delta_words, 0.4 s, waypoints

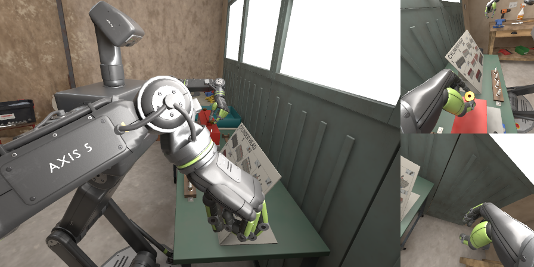R 58 267 235, -1 100 0, 98 1 -19, 25, tips 15 27 124, 24 67 126, 6 67 125, -10 40 66, -21 39 60. L 81 356 978, -40 87 -30, -54 4 84, 12, tips 15 -26 124, 15 -61 125, 7 -45 62, -10 -43 56, -22 -42 51. Base. Camera 1403, 1 40 92, 100 -3 0

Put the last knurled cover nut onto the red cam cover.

R right 0 open 1t500500500i500500500m500501500r500500500l500500500 L left 6 down 20 away 2 ccw 2 close 12t501485496i502515495m500500500r500500500l500500500 B500500500
